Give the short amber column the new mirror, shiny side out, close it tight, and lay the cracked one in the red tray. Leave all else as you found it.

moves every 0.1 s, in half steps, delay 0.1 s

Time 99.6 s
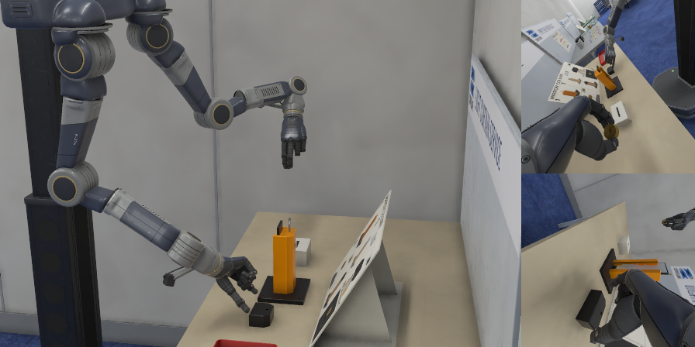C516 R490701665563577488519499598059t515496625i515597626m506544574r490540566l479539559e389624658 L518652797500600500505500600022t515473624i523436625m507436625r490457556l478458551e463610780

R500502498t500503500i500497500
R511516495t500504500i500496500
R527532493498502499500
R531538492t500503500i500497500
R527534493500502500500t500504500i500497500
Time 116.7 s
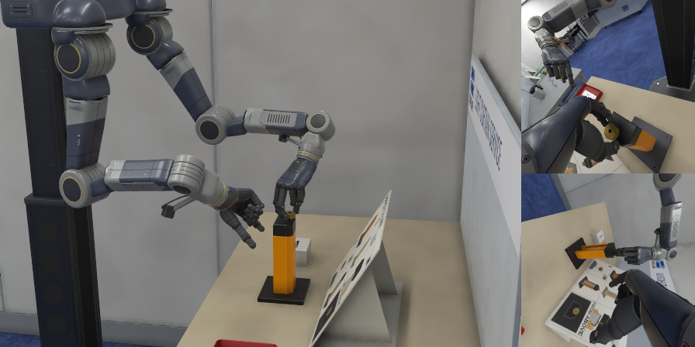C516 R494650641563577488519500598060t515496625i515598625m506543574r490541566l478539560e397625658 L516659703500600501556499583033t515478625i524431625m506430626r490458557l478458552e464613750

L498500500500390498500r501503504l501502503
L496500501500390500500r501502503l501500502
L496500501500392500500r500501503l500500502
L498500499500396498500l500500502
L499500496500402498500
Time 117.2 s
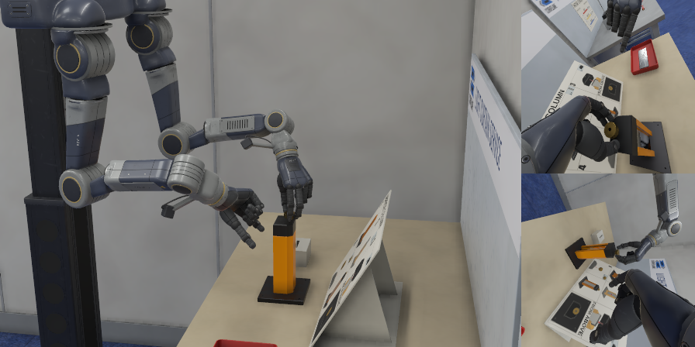C516 R494650641563577488519500598060t515496625i515598625m506543574r490541566l478539560e397625658 L516659704499600501457499590033t515477625i524429625m506430625r490461563l478460557e437624754

L497500497500408498500r500499501e456504497
L498502499501410498500r500499501l501501501
L498502499502410500500r500499501
L500500498500408500500
L498500499500406500500r500500501e528496462
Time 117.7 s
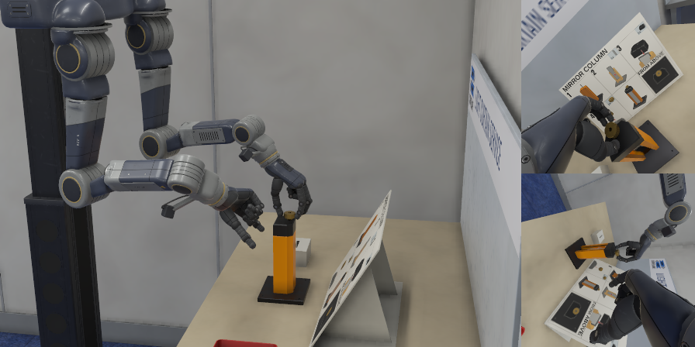C516 R494650641563577488519500598060t515496625i515598625m506543574r490541566l478539560e397625658 L516659704500600500401500516033t515477625i524429625m506430625r490460565l479461560e428625753

L498500499502398500500
L497500497502392500500
L497500497502390500500
L498500499502390501500
L498498499500390502500
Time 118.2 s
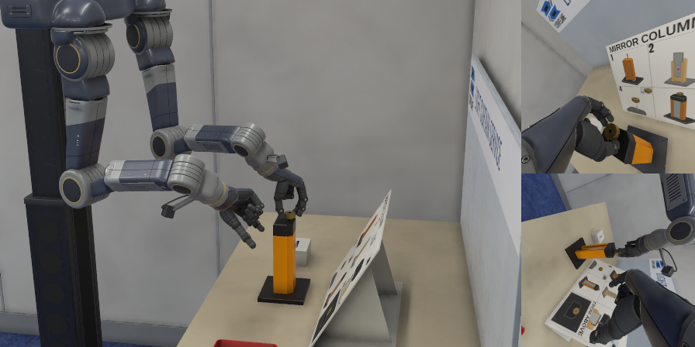C516 R494650641563577488519500598060t515496625i515598625m506543574r490541566l478539560e397625658 L516659703501600499425500434033t515477625i524429625m506430625r490460566l479461560e438622739

L496498499500392502500
L496498499500410502500
L496498501500434502500
L497498503500456502500
L499498502500470500500
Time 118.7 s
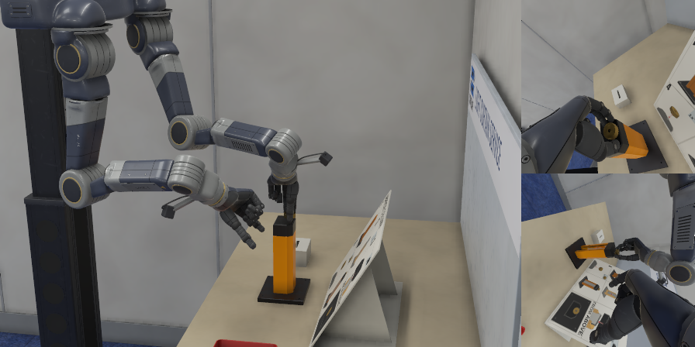C516 R494650641563577488519500598060t515496625i515598625m506543574r490541566l478539560e397625658 L516660703500600500503500400033t515477625i524429625m506430625r490460566l479461560e452609721

L499498502500484500500
hold
hold
L498500500t500495499i500504500m500503500
Lt500493499i500505500m500504500
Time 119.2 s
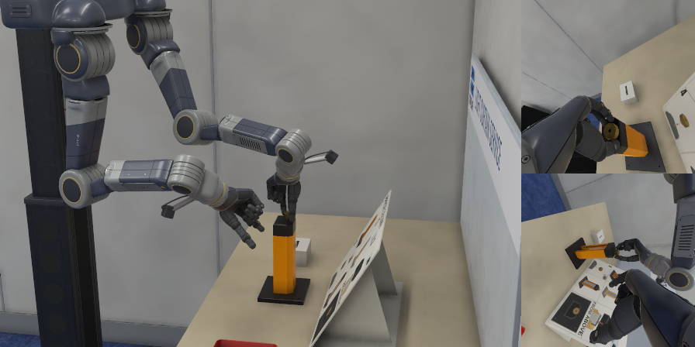C516 R494650641563577488519500598060t515496625i515598625m506543574r490541566l478539560e397625658 L516660703500600500518500402033t515477625i524429625m506430625r490460566l479461560e455606718

Li500505500m500504500
Lt500501500i500505500m500504500
Lt500501500i499501500m500502500
Lt500494499i499503499m500502499r500500499l500500499
Lt501486496i499505498m500504498r500500497l500500497
Lt502481495i499508498m500506498l501500497
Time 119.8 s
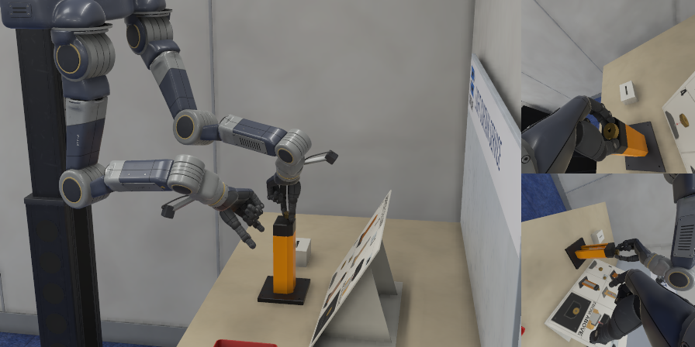C516 R494650641563577488519500598060t515496625i515598625m506543574r490541566l478539560e397625658 L516660703500600500517500402025t515475624i524434626m506434625r490460566l479461560e455606718

L499498502500502500500m500506498r500500497
L497498503500514500500i499509498m500507498r500500497l501499497
L497498503500530500500
L499498504500560500500t501484495r500500497
L499498504500586500500r500500497l500500498
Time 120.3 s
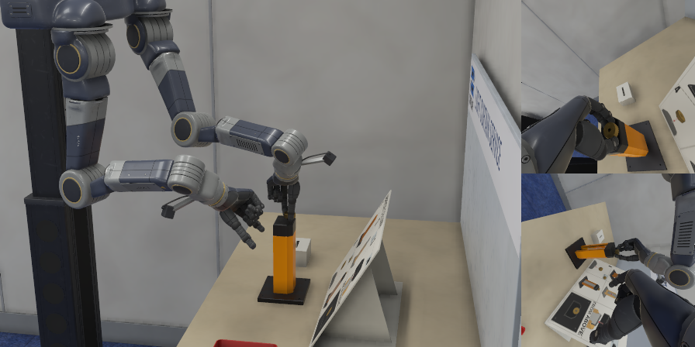C516 R494650641563577488519500598060t515496625i515598625m506543574r490541566l478539560e397625658 L516660703500600500500500400022t516472624i524435626m506435625r490460561l479460555e451611722

L499498502500598498500
L499500502500600500500t501483495r500499497l500500498
L499500502500600500500
L499500502498600500500
L499500502500600500500r499499499l500499499
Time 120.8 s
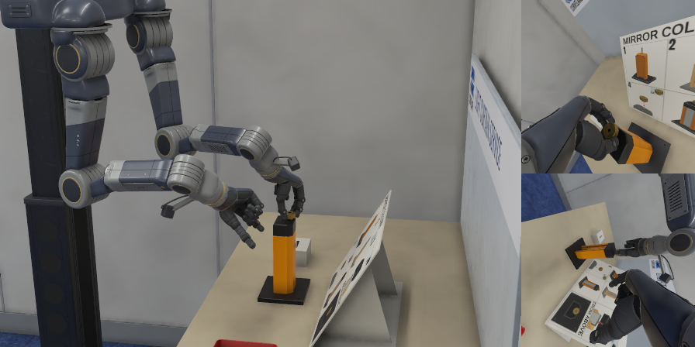C516 R494650641563577488519500598060t515496625i515598625m506543574r490541566l478539560e397625658 L516660703500600500420500439022t515472624i524435626m506435625r490459557l479460552e436623743

L499500502500598500500
L499500502500596500500
L498500500500592500500r500498499l500499499
L498500500500590500500
L498500500498588500500
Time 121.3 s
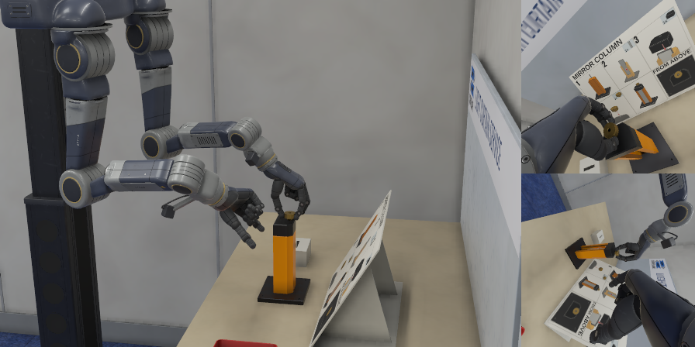C516 R494650641563577488519500598060t515496625i515598625m506543574r490541566l478539560e397625658 L516660703500600501401500517022t515472624i524435626m506435625r490458556l478459551e428625753

L498500500498590500500
L498500500500594500500e540496496
L498500500500598500500
L498500500500602500500
L496498501500602500500
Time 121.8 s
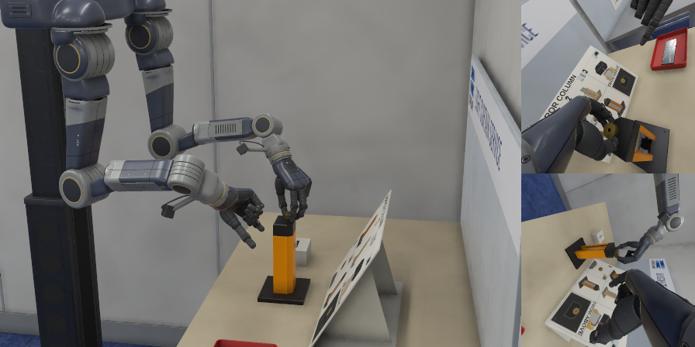C516 R494650641563577488519500598060t515496625i515598625m506543574r490541566l478539560e397625658 L516660703500600501449500586022t515472624i524435626m506435625r490457556l478458551e435624753

L496498501500600502500
L496498501500600502500
L496498501500600500500
L496498501500600500500
L496498501500600500500
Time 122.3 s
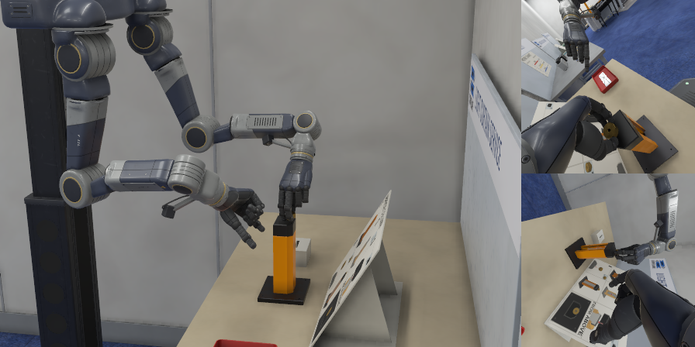C516 R495650641563577488519500598060t515496625i515598625m506543574r490541566l478539560e397625658 L516660703500600500549500587022t515472624i524435626m506435625r490457556l478458551e463613749

L496498501500592500500
L496498501500574500500
L496498501500554500500
L496498501500536500500
L497498503500520500500
